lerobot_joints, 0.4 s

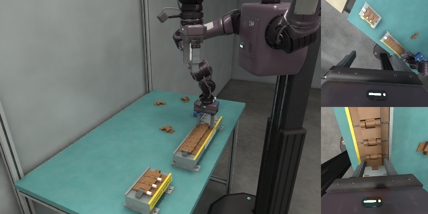R joints 75 23 -115 115 -67 -26 -56, 282 -63 78, 0 0 -100, 83 -56 0, 55. L joints -20 141 38 108 -79 46 139, 438 266 481, 0 0 -100, 0 -100 0, 110. Torso joints 886. Base. Camera 614 1037 684, -9 -91 -41, -99 11 -3
{"right_j1.pos": 74.8, "right_j2.pos": 23.1, "right_j3.pos": -115.2, "right_j4.pos": 115.2, "right_j5.pos": -66.8, "right_j6.pos": -25.9, "right_j7.pos": -56.0, "right_grip.pos": 50, "left_j1.pos": -20.4, "left_j2.pos": 140.6, "left_j3.pos": 38.3, "left_j4.pos": 107.7, "left_j5.pos": -79.1, "left_j6.pos": 45.9, "left_j7.pos": 138.8, "left_grip.pos": 100, "t1.pos": 886.4, "forward.pos": 0.0, "left.pos": 0.0, "turn_left.pos": 0.0}

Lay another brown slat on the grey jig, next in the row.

{"right_j1.pos": 77.5, "right_j2.pos": 25.6, "right_j3.pos": -113.2, "right_j4.pos": 117.5, "right_j5.pos": -69.0, "right_j6.pos": -23.1, "right_j7.pos": -55.3, "right_grip.pos": 53, "left_j1.pos": -20.5, "left_j2.pos": 140.6, "left_j3.pos": 38.3, "left_j4.pos": 107.7, "left_j5.pos": -79.1, "left_j6.pos": 45.9, "left_j7.pos": 138.8, "left_grip.pos": 100, "t1.pos": 886.4, "forward.pos": -0.1, "left.pos": -0.2, "turn_left.pos": 0.0}
